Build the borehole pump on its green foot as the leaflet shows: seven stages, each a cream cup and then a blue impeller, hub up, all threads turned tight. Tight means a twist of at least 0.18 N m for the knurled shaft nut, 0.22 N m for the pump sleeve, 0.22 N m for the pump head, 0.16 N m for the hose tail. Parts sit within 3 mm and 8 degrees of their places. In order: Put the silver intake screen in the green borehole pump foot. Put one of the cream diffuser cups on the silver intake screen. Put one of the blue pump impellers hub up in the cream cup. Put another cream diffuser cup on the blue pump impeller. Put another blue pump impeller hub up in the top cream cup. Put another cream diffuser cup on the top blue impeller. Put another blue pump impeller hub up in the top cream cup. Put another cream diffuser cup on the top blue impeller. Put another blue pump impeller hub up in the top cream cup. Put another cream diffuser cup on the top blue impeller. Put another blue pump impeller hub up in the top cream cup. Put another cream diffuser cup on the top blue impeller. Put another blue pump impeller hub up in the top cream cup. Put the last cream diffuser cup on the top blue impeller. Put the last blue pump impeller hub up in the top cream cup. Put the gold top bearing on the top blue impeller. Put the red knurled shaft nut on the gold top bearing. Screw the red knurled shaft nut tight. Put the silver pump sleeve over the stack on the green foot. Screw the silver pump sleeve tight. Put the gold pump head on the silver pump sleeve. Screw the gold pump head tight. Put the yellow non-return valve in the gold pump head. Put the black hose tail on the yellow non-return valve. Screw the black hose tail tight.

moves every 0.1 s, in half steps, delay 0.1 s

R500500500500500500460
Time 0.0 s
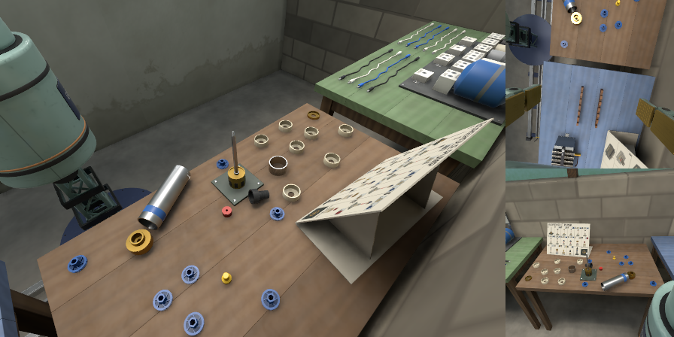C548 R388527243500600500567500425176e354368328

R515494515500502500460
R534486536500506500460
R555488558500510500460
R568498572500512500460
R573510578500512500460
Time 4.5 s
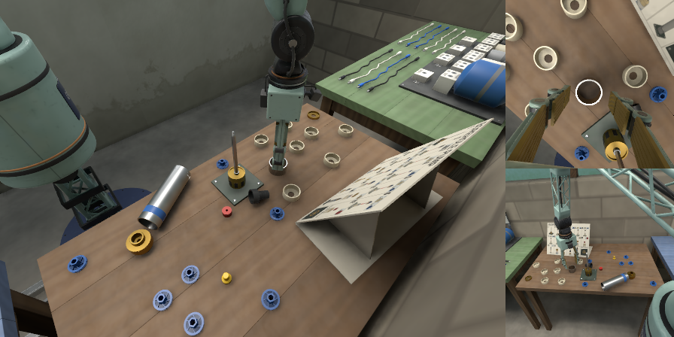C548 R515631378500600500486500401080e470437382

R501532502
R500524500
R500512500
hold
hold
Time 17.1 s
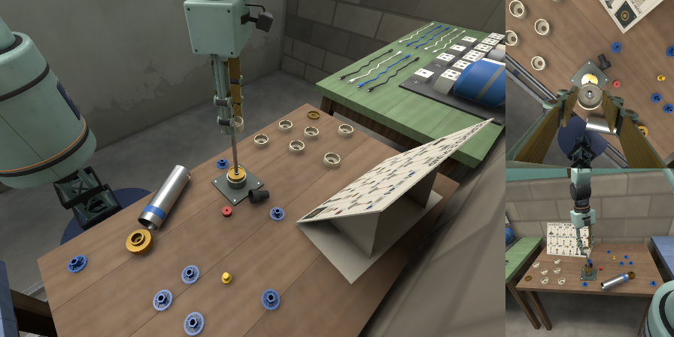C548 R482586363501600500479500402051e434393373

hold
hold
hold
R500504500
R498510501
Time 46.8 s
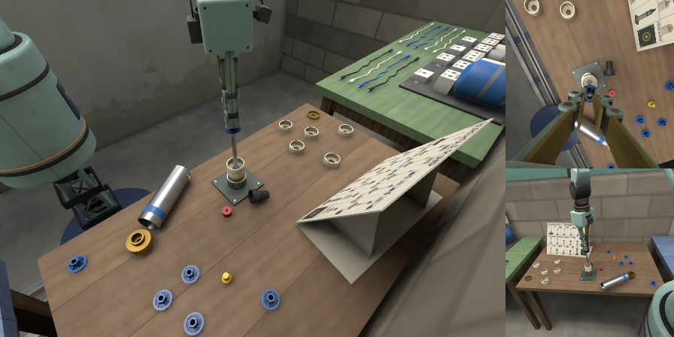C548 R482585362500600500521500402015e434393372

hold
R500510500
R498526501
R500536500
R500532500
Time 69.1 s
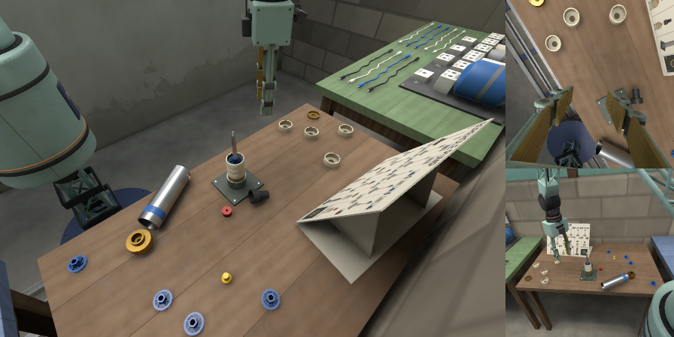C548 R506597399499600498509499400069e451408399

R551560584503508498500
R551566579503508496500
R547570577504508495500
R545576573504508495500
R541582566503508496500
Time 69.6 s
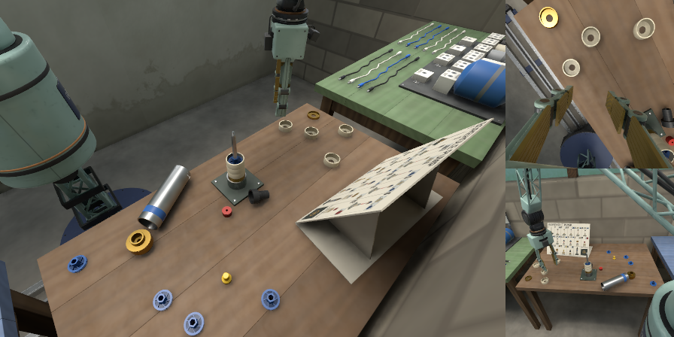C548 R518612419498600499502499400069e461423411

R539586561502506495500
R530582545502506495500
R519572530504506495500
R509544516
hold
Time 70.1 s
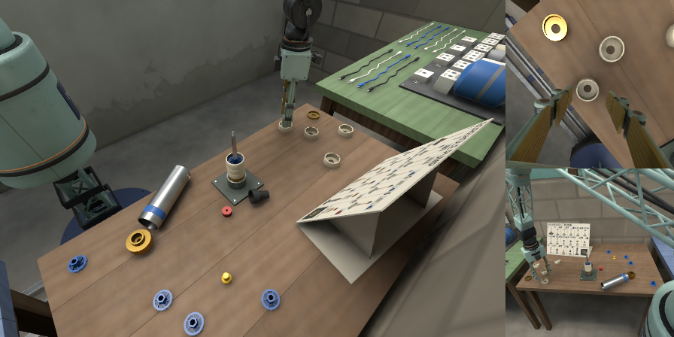C548 R526633431498600499495499400069e471443421

R500500500
R502500499501500497500
R500502500
hold
R500504500
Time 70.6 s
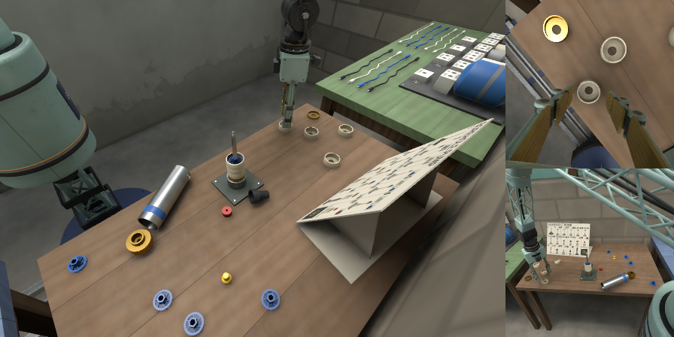C548 R526633431500600500495500400069e472444421

R501520502
R503536505
R505538504
R501528502
hold
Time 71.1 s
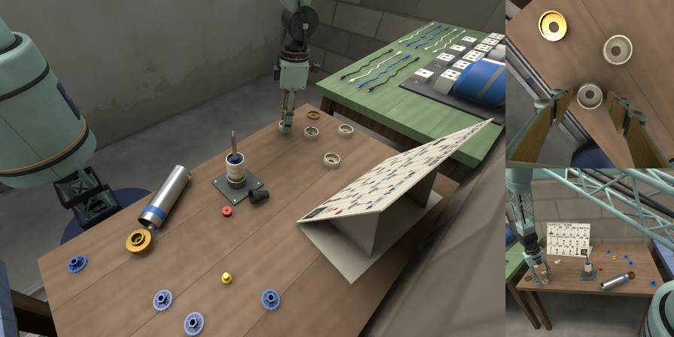C548 R527640432499600500496500400069e474450422

hold
R500500500
R500502500500500500473
hold
hold
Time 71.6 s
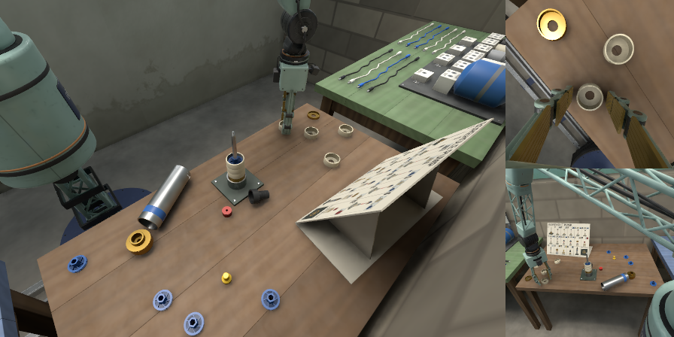C548 R526641432500600500496500400062e475451422

hold
hold
hold
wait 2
R498466497
R495432491500502500500
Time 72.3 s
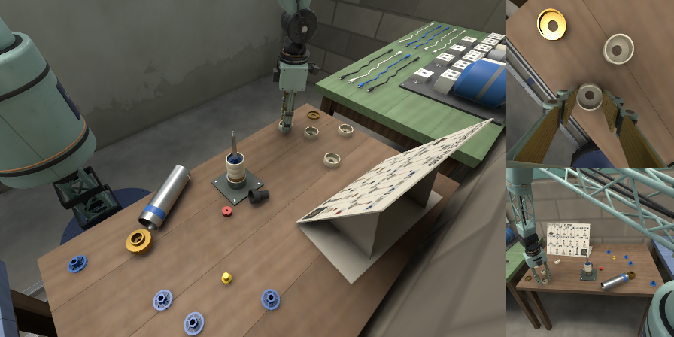C548 R526639432500600500496500400051e474449422

R485410477500504500500
R476414461499504503500
R467414450500504504500
R463416443500506504500
R461422439499506503500
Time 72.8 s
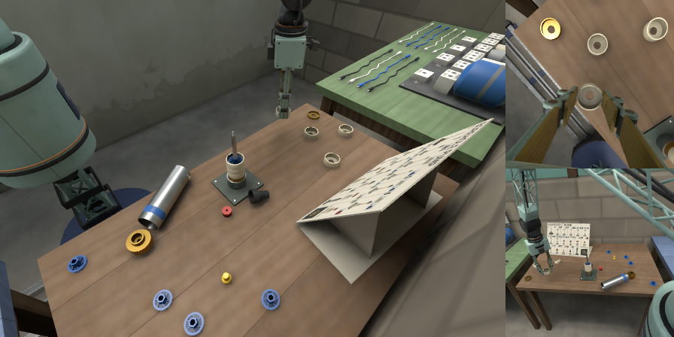C548 R519615421502600501491501400051e463426413

R460426436497504504500
R458430432497504504500
R457434430498506505500
R455436427
R451440424498504505500
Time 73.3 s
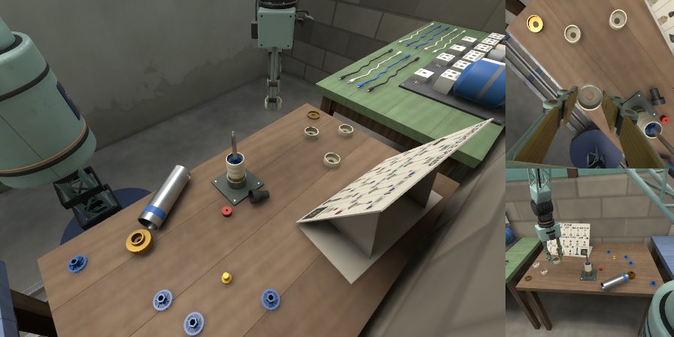C548 R509598405502600501487501401051e453411403

R450446423497506504500
R450452418
R448460415497504504500
R447470413497506504500
R444486412497506504500
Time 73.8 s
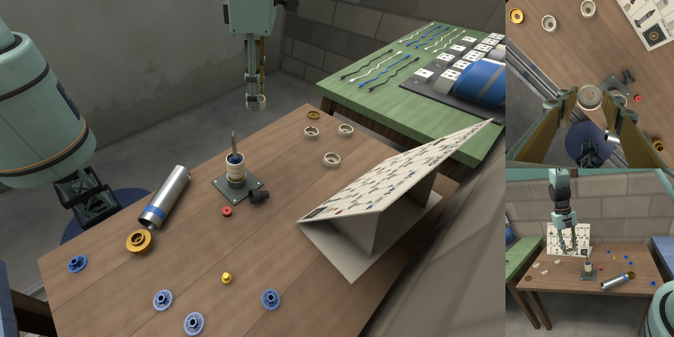C548 R495584383502600501483501401051e439396388

R444502412497504504500
R450516423497504504500
R461522439497504504500
R479516466
R493506488
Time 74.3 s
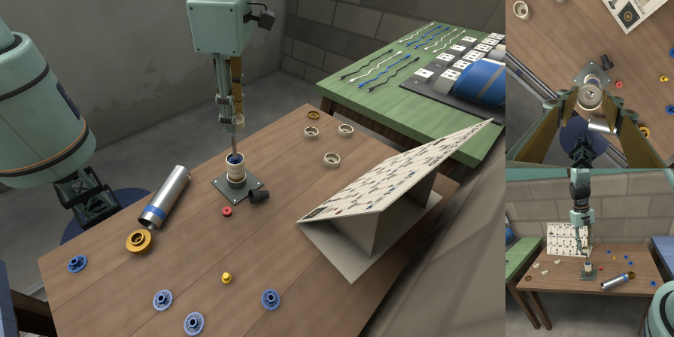C548 R482586363501600501479501402051e434394373

hold
hold
R500538500
R500572500
R502598499
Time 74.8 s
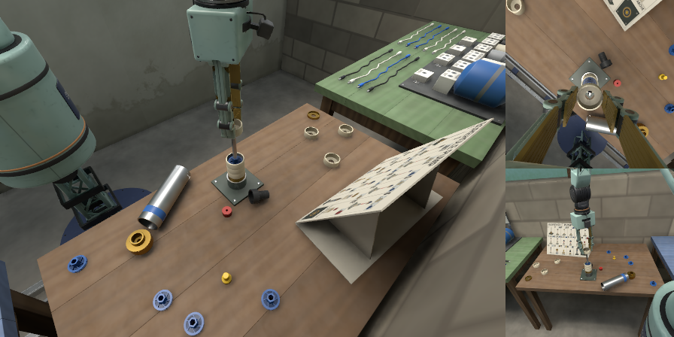C548 R482594362499600500479500402051e440399371

R500594500
R500574500
R500550500
R497530499
R499522498
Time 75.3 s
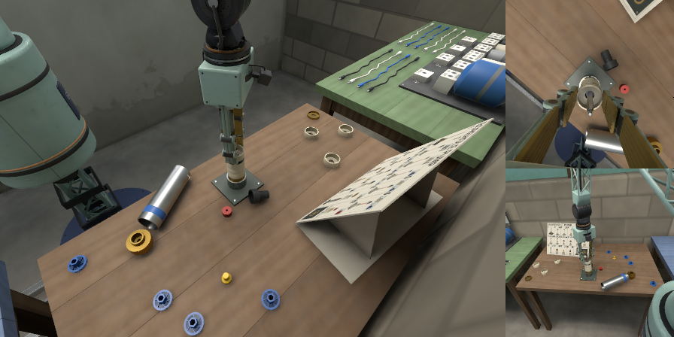C548 R482611363499600500479500402051e452412369

R500512500
R500504500
hold
hold
R500504500500500500514
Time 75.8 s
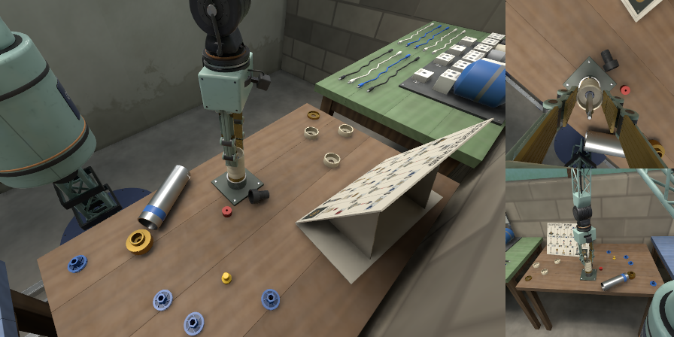C548 R482613362500600500479500402051e453414369

hold
hold
hold
hold
hold
hold
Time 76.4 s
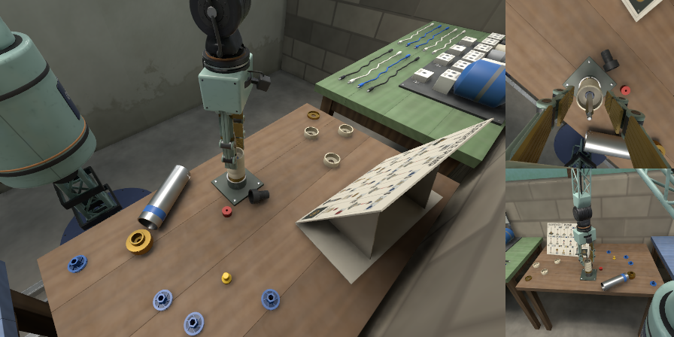C548 R482614362500600500479500402065e453415368

R500466500
R500432500
R498408501
R501404497
R506406485501498502500
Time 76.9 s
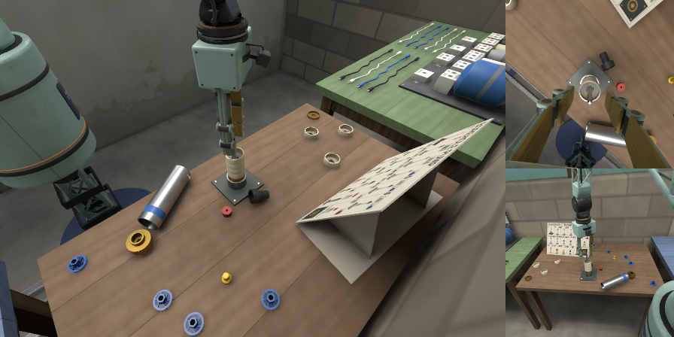C548 R482596362501600500479500402065e441401371

R509418467501494502469
R518456437501490502500
R524490411501486502500
R528514398499484503500
R526524399498484501500
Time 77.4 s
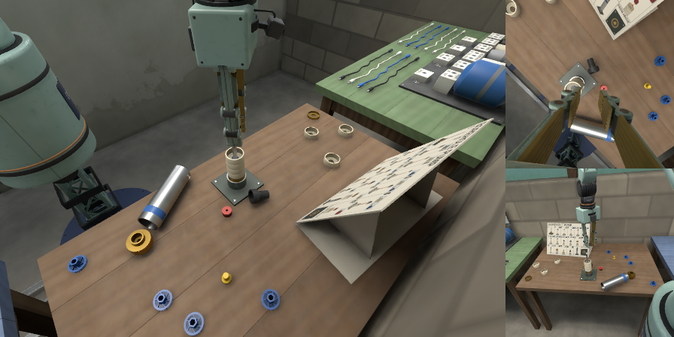C548 R486585347500600501488501401034e434395364

R526530403497484499500
R526536403497484499500
R527540405496484497500
R524546407496484497500
R523550409496486497500
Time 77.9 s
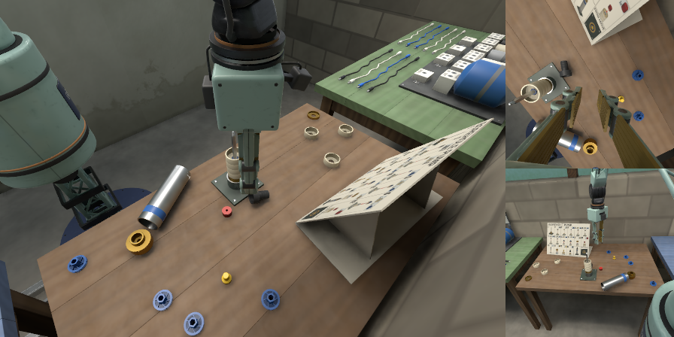C548 R494596318499600502505502400034e440409342

R524554411496486497500
R523558414496484497500
R522562417495484496500
R521568419495484496500
R520570425496486497500
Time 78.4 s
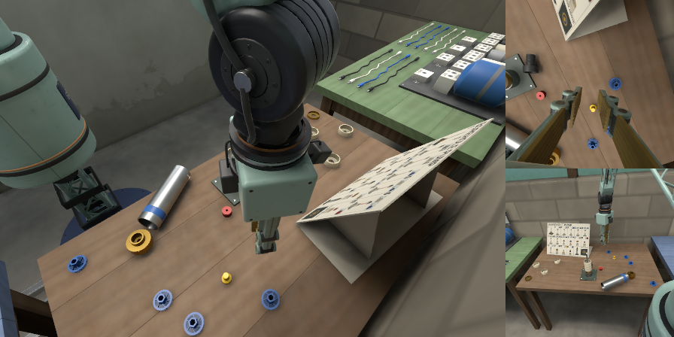C548 R499610297499600502519502402034e445424329

R520576429496486497500
R518580437495484496500
R512576452495486496500
R509566470495490496500
R504540486495494496500
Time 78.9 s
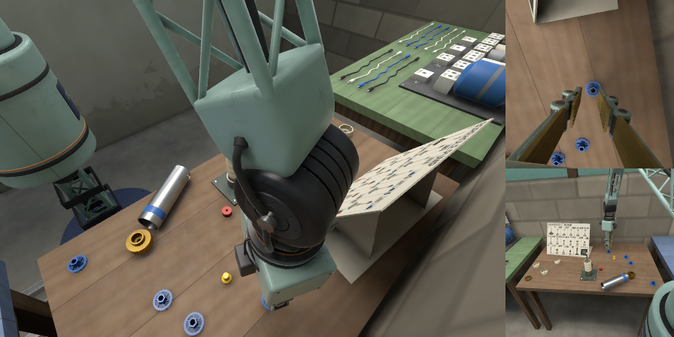C548 R504632281499600502532502405034e451447314

R503514496
R500500500
R500500500497500499500
hold
hold
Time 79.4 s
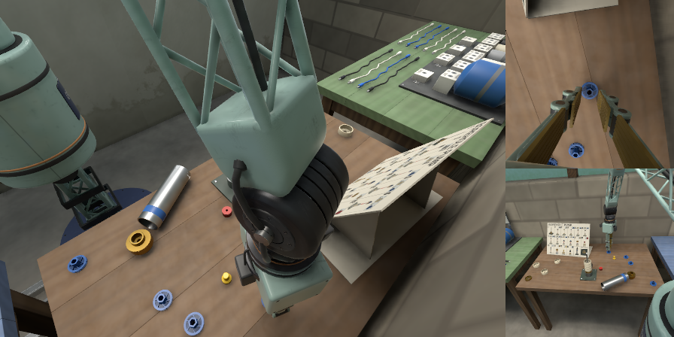C548 R504633280500600500534500406034e452448314

R501516502500506500500
R502530503500512500500
R503534501
R502524499
R500514500
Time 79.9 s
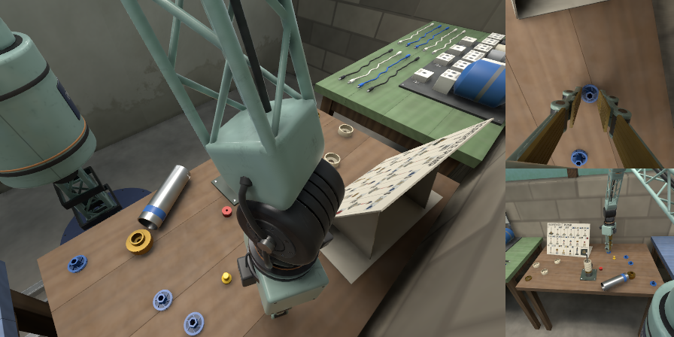C548 R504639280500600500529500404034e454452313

hold
hold
R500498500500502500466
hold
R500500500500500500500
